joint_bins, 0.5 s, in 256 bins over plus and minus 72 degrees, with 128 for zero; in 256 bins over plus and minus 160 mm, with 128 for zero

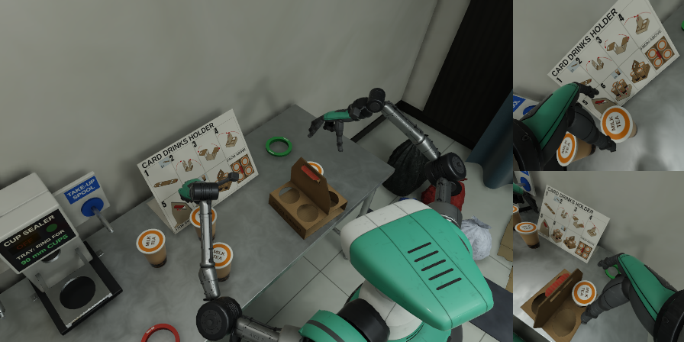R joints 92 70 -47 97 95 -84 25, 537 -298 296, -6 32 -95, 99 16 0, 96, tips 15 -13 123, 23 104 125, 6 106 126, -10 40 66, -22 39 60. L joints 85 27 -45 79 49 -86 25, 677 142 205, 2 -3 -100, -99 17 -2, 96, tips 15 12 123, 23 -106 124, 7 -107 125, -10 -40 66, -22 -39 60. Torso joints 181. Base. Camera 11 515 1233, 47 -44 -76, -68 -74 1

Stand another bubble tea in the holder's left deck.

128 128 128 128 128 128 128 255 128 128 128 128 128 128 128 128 128 128 128 128 128 128 128 122 124 135 127 122 126 128 255 128 128 128 128 128 128 128 128 128 128 128 128 128 128 128 127 128 128 128
